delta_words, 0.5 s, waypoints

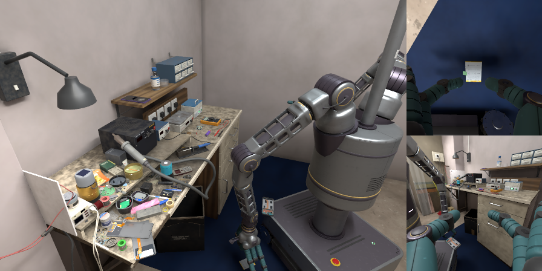R 693 691 1597, -92 -1 -39, -39 0 92, 74, tips 0 -53 232, 37 161 210, 0 50 235, -37 164 207. L 256 1399 1022, 1 100 0, -40 0 92, 54, tips 0 42 214, 37 -159 211, 0 -40 217, -37 -163 207. Camera 1503, 0 47 88, 100 1 0

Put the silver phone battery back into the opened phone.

R right 0 tipaway 0 close 1t500500500i500504496m500501500r500500499 L down 36 tipaway 0 open 1t500500500i500494494m500500500r500498499
